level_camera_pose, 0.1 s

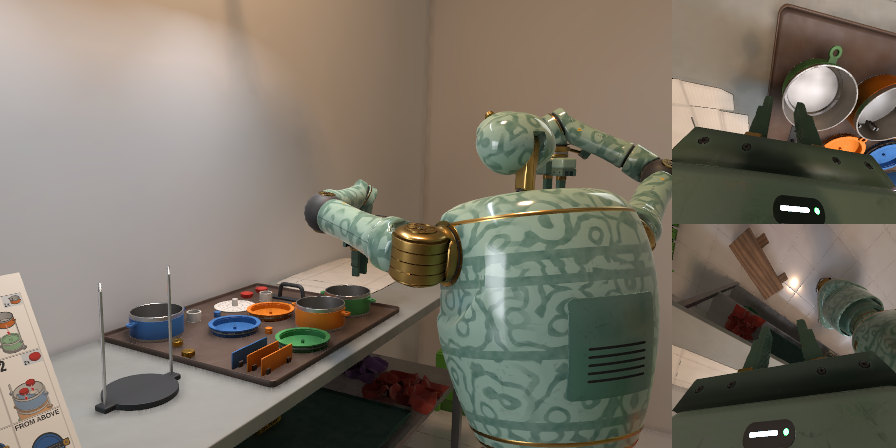R 599 155 1569, 0 100 -1, 34 -1 -94, 36. L 70 354 1566, -1 100 0, -53 0 -85, 30. Base. Camera 462, 0 14 99, 100 -1 0
R650539642500600499534499406036 L517588641499600500447500415030 B500500500

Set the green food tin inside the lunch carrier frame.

L518593641499600500447499415030
